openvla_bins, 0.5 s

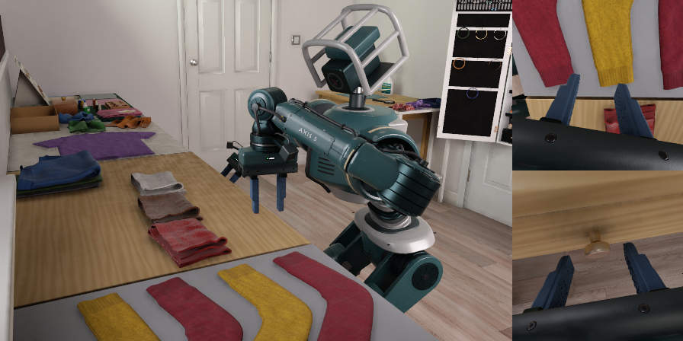R -130 49 1841, -66 75 6, -42 -44 79, 58. L 24 72 955, 1 96 28, -97 7 -21, 41. Base. Camera 1337, 1 -95 -30

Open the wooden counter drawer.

120 134 128 127 129 126 128 128 128 128 128 128 128 95 128 128 128
